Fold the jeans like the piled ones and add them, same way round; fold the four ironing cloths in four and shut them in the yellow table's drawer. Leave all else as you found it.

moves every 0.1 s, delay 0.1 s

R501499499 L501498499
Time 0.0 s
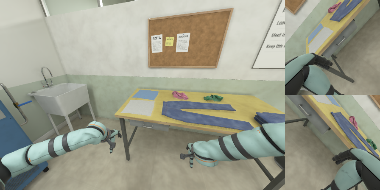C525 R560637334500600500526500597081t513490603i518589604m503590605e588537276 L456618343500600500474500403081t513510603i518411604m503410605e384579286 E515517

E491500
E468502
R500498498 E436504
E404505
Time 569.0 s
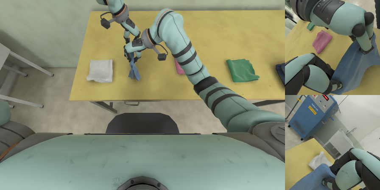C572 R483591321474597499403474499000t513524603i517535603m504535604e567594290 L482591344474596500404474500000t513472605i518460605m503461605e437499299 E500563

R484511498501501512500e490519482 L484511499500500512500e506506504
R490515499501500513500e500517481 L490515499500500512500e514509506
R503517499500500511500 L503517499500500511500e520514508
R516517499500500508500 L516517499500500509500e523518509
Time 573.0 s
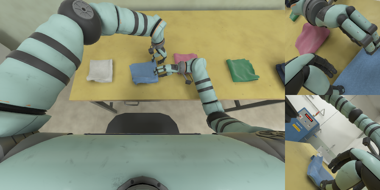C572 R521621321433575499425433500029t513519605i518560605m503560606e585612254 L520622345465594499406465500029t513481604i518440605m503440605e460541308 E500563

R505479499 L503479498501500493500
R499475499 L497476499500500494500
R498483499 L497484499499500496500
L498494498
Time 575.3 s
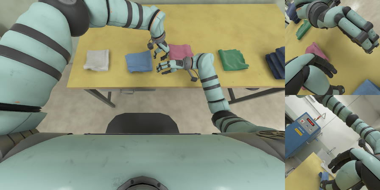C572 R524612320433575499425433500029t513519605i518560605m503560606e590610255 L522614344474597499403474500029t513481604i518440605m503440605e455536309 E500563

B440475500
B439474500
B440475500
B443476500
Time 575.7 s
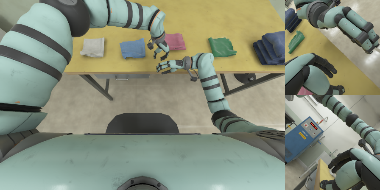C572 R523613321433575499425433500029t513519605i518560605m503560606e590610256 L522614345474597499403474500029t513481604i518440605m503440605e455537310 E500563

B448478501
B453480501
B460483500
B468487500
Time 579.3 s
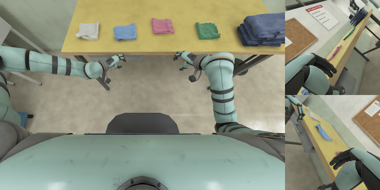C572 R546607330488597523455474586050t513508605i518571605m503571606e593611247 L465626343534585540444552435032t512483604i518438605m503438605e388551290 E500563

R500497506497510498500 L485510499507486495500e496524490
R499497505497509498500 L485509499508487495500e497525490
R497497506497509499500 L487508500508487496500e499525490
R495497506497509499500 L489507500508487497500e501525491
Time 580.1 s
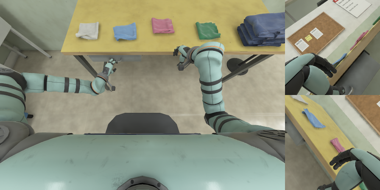C572 R544606335496599515480485597050t513508605i518571605m503571606e583612259 L453634345521569569478573435032t512483604i518438605m503438605e387571281 E500563

R492498505498507499500 L492506503508489498500
R492498505498506500500 L493507505508489499500
R492498504498506500500 L493507506508490499500
R491498504498506500500 L493508508508490499500
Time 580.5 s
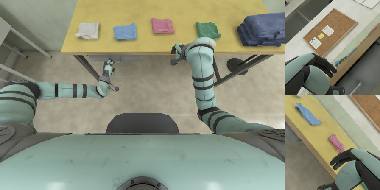C572 R541605338498599512491488599050t513508605i518571605m503571606e576612263 L449637347510559580491581442032t512483604i518438605m503438605e390582277 E500563

R492497504498506500500 L494511510507491498500
R495497502499504500500 L497514515504494499500
R497498500 L499516520502497500500
R500499499500501499500 L500514523
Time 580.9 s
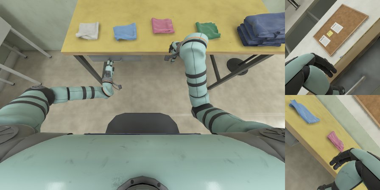C572 R537605340499600509499491600050t513508605i518571605m503571606e569612267 L446643352501551586499586449032t512483604i518438605m503438605e397591276 E500563

R501499499 L500511521
L500505512
hold
hold
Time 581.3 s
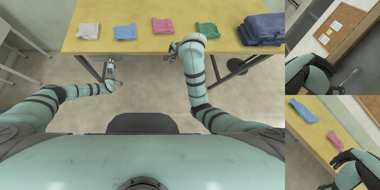C572 R537605340500600509500491600050t513508605i518571605m503571606e568612267 L445648361500550587500587450032t512483604i518438605m503438605e405594279 E500563

L500498499
hold
hold
hold
R502499499
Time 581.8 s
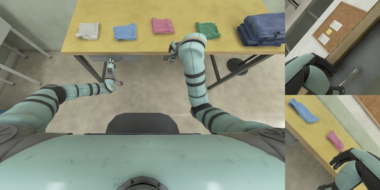C572 R537605340500600509500491600050t513508605i518571605m503571606e568612267 L446648361500550587500587450032t512483604i518438605m503438605e405594279 E500563

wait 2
R500498499
hold
L501499501
L501500503
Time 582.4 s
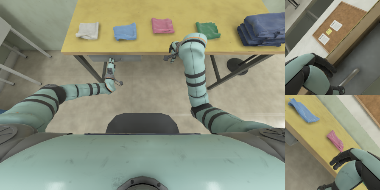C572 R537605340500600509500491600050t513508605i518571605m503571606e569612267 L446648361500550587500587450032t512483604i518438605m503438605e405594279 E500563

L500501503
L500501504
L500501504
L500501504
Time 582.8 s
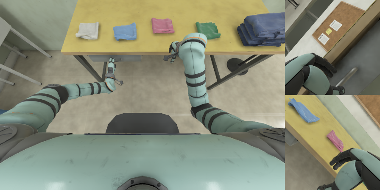C572 R537605340500600509500491600050t513508605i518571605m503571606e569612267 L446649363500550587500587450032t512483604i518438605m503438605e406595280 E500563

L501501504
L501501504
L500501504
L500501504
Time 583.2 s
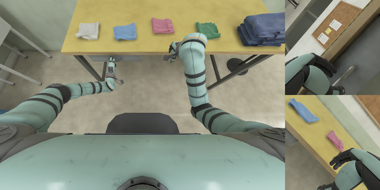C572 R537605340500600509500491600050t513508605i518571605m503571606e569612267 L446651365500550587500587450032t512483604i518438605m503438605e409595280 E500563

L501501504
L500501504
L500501504
L500501503
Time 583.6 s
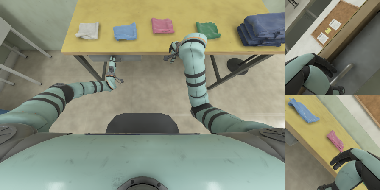C572 R537605340500600509500491600050t513508605i518571605m503571606e569612267 L446652368500550587500587450032t512483604i518438605m503438605e411596281 E500563

L500500502
hold
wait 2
Lt500495500i500505500m500505500
hold
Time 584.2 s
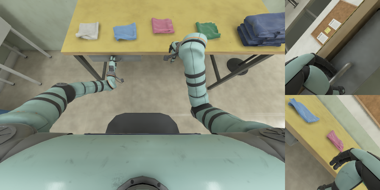C572 R537605340500600509500491600050t513508605i518571605m503571606e569612267 L446652369500550587500587450032t512483604i518438605m503438605e413596282 E500563

Li500505500m500505500
Lt500496500i500505500m500505500
Lt500497500i500505500m500505500
Lt500497500i500505500m500505500
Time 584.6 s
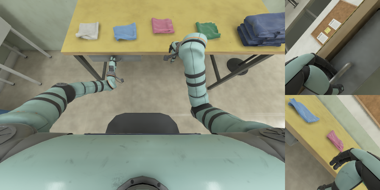C572 R537605340500600509500491600050t513508605i518571605m503571606e569612267 L446652369500550587500587450021t513478604i518444605m503444605e413596282 E500563

Lt500497500i500505500m500505500
Lt500496500i500505500m500505500
Lt500496500i500505500m500505500
Lt500496500i500506500m500505500
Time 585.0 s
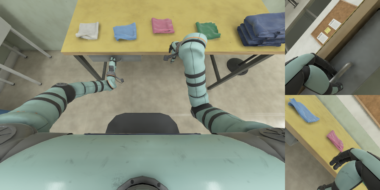C572 R537605340500600509500491600050t513508605i518571605m503571606e569612267 L446652369500550587500587450012t513474604i518450606m503450605e413596282 E500563

Lt500496500i500506500m500505500
Lt500496500i500506500m500505500
Lt500496500
Lt500498500i500503499m500501500
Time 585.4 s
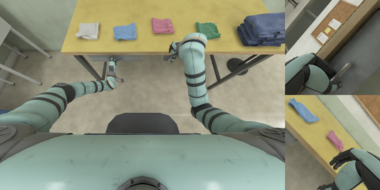C572 R537605340500600509500491600050t513508605i518571605m503571606e569612267 L446652369500550587500587450002t513470604i518455606m503456606e413596282 E500563

Lt501488496i499511496m500504498
Lt503476488i498519491m501507495
Lt505467481i497524486m501510493
Lt504469482i497523487m501508495
Li497523487m500508496
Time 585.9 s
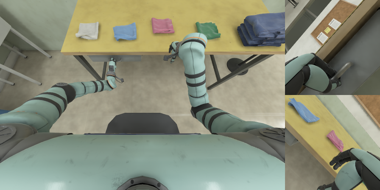C572 R537605340500600509500491600050t513508605i518571605m503571606e569612266 L446653369500550586500586450000t513466603i518458605m504460603e413596282 E500563

Lt504471484
hold
hold
L501497497
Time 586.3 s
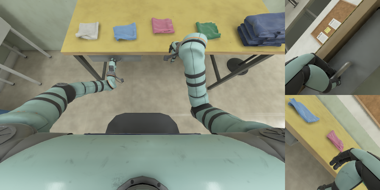C572 R537605339500600509500491600050t513508605i518571605m503571606e569612266 L446653369500550586500586450000t514466603i518458605m505461603e413596281 E500563

L501497493
L501497489
L501497487
L501497487
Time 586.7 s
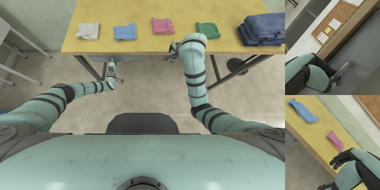C572 R537605339500600509500491600050t513508605i518571605m503571606e569612266 L446653367500550586500586450000t514466603i518458605m506461604e412597280 E500563

L501497486
L501497485
L501497485
L501497485
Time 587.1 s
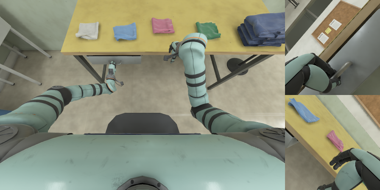C572 R537605340500600509500491600050t513508605i518571605m503571606e569612266 L446653362500550586500586450000t514466603i518458605m506461604e408597278 E500563

L501497485
L501497485
L501497486
L501497486
